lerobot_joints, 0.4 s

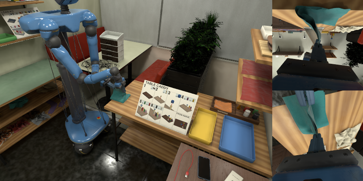R joints -17 27 91 12 -101 22, 600 -13 103, 20 27 -94, 0 96 28, 2. L joints -49 -8 109 -63 -55 55, 494 -14 108, 97 0 -26, 5 98 17, 2. Torso joints 722. Base. Camera 1256 -1006 915, -39 73 -56, 87 49 2
{"right_j1.pos": -16.6, "right_j2.pos": 26.9, "right_j3.pos": 90.7, "right_j4.pos": 12.1, "right_j5.pos": -101.1, "right_j6.pos": 22.4, "right_grip.pos": 2, "left_j1.pos": -49.1, "left_j2.pos": -8.3, "left_j3.pos": 109.3, "left_j4.pos": -62.8, "left_j5.pos": -55.0, "left_j6.pos": 54.6, "left_grip.pos": 2, "t1.pos": 721.7, "forward.pos": 0.0, "left.pos": 0.0, "turn_left.pos": 0.0}

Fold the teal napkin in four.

{"right_j1.pos": -18.3, "right_j2.pos": 27.7, "right_j3.pos": 89.5, "right_j4.pos": 9.2, "right_j5.pos": -101.6, "right_j6.pos": 22.6, "right_grip.pos": 0, "left_j1.pos": -48.3, "left_j2.pos": -8.9, "left_j3.pos": 110.0, "left_j4.pos": -61.7, "left_j5.pos": -54.6, "left_j6.pos": 59.3, "left_grip.pos": 1, "t1.pos": 721.6, "forward.pos": 0.0, "left.pos": -0.2, "turn_left.pos": 0.0}
